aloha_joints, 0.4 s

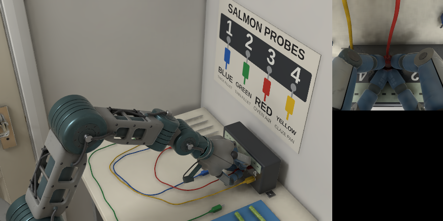R joints 44 -44 20 106 4 7 -42, 743 -139 938, 72 -7 -69, 56 65 51, 9, tips 0 -18 156, 19 0 156, 0 11 153, -11 0 153. Torso joints 515. Camera 70 -826 1826, 43 68 -59, 85 -53 0
[0.765, -0.763, 0.357, 1.851, 0.068, 0.128, -0.724, 0.06, 0.000, -0.018, 0.156, 0.019, 0.000, 0.156, 0.000, 0.011, 0.153, -0.011, 0.000, 0.153, 0.515]

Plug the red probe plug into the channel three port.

[0.756, -0.748, 0.397, 1.818, 0.065, 0.087, -0.727, 0.00, 0.000, -0.002, 0.148, -0.007, 0.001, 0.141, 0.000, -0.005, 0.143, 0.005, 0.000, 0.143, 0.515]
